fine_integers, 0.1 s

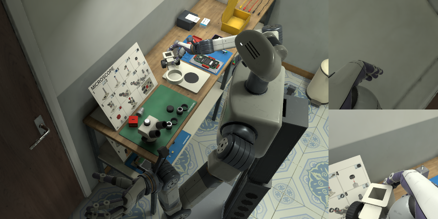R 452 -450 1069, 58 39 -72, 54 -84 -1, 70, tips 16 6 125, 22 91 126, 5 91 125, -10 42 56, -22 42 51. L 416 523 1480, 95 27 17, 31 -88 -35, 96, tips 15 12 123, 21 -106 124, 4 -106 125, -13 -107 122, -28 -104 102. Base. Camera 187 784 2241, 14 -59 -79, -96 -27 4
45221,-45023,106921,-26089,-7657,-10580,6977,1611,636,12456,2202,9132,12562,491,9095,12500,-1003,4249,5609,-2192,4207,5089,41649,52264,148004,-17578,731,-19921,9600,1502,1197,12309,2112,-10564,12424,395,-10617,12530,-1257,-10691,12154,-2815,-10437,10222,0,0,0

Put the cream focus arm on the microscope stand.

45024,-48033,109667,-24889,-9646,-10267,5462,2245,5540,11141,2114,6678,12458,504,6541,12014,-1020,4270,5584,-2153,4189,5105,41566,52291,147998,-17576,710,-19925,9600,1502,1195,12310,2112,-10563,12425,395,-10616,12531,-1257,-10692,12153,-2815,-10436,10222,-6,-11,0
